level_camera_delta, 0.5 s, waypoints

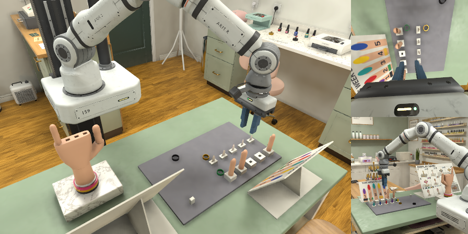R 231 463 599, -1 100 0, -58 0 81, 28. Base. Camera 1478, 0 58 81, 100 0 0

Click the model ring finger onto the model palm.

R603537529501500499500 B500500500
